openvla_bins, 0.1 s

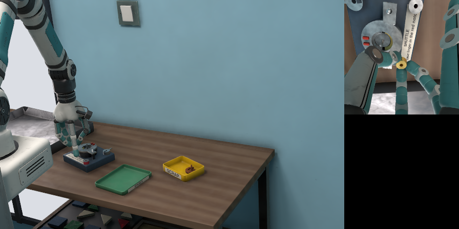R -329 91 1874, 8 92 38, -99 4 9, 13, tips 0 -15 146, 95 -31 143, 8 11 146, -8 11 146, -90 -29 145. Camera 852, -8 -92 -38

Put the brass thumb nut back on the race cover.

135 127 123 125 95 115 0 128 128 128 128 128 128 128 128 128 128 128 128 128 128 128
